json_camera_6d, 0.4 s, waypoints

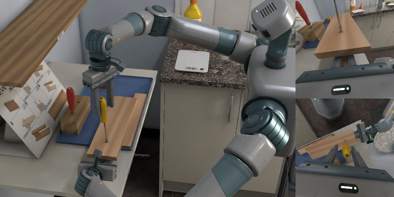R -154 32 1496, 0 82 58, -65 44 -62, 56. L -153 229 1627, 16 -17 97, 98 9 -15, 18. Base. Camera 1136, 0 -83 -56
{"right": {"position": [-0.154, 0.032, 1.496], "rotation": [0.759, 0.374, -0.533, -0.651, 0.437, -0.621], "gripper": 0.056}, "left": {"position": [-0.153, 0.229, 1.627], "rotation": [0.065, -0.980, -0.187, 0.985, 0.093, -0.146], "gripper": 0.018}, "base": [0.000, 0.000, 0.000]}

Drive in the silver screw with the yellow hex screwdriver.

{"right": {"position": [-0.155, 0.032, 1.496], "rotation": [0.957, -0.166, 0.237, 0.289, 0.549, -0.784], "gripper": 0.056}, "left": {"position": [-0.154, 0.230, 1.628], "rotation": [0.065, -0.983, -0.173, 0.986, 0.090, -0.142], "gripper": 0.000}, "base": [0.000, 0.000, 0.000]}
